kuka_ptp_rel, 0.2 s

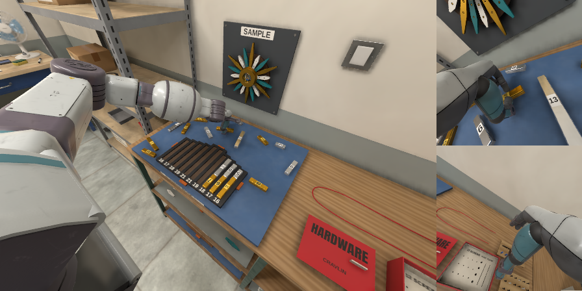R joints 14 90 19 130 -107 72 -138, 556 -414 319, 0 0 -100, 100 0 0, 119, tips 21 -14 152, 30 130 154, 6 130 155. L joints 103 66 -108 98 34 -52 87, 768 482 26, 11 6 -99, -89 -43 -12, 4, tips 24 -40 133, 27 -75 135, 9 -54 91. Torso joints 499. Base. Head 39 44. Camera 167 51 620, 56 45 -70, 63 -78 0

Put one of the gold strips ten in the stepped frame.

R: PTP_REL {A1 0.17, A2 -0.06, A3 0.18, A4 0.00, A5 0.12, A6 0.18, A7 -0.08}
L: PTP_REL {A1 1.66, A2 0.18, A3 -1.32, A4 0.32, A5 0.60, A6 0.37, A7 -0.38}
L: GRIP(0.0)
L: SET_middle({middle_x 0.0, middle_y -0.8, middle_z -2.0})
SET_torso({t1 -1.0})
